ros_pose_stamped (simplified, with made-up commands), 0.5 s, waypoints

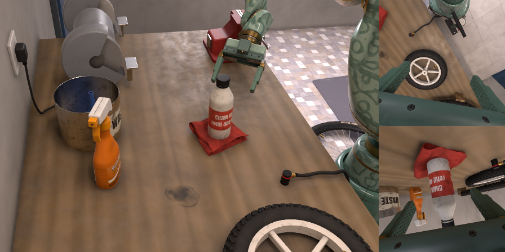R 268 -426 118, 85 15 -50, -18 98 0, 100. L 412 -4 432, 0 0 -100, 0 100 0, 110. Camera 1119 -65 723, -66 -38 -64, -54 84 5
right_pose: {position: {x: 0.2680, y: -0.4262, z: 0.1176}, orientation: {x: -0.075, y: 0.864, z: 0.046, w: 0.496}}
right_gripper: {position: 0.0998}
left_pose: {position: {x: 0.4118, y: -0.0044, z: 0.4315}, orientation: {x: 0.000, y: -1.000, z: 0.000, w: 0.000}}
left_gripper: {position: 0.1100}

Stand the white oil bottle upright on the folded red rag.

finished: true
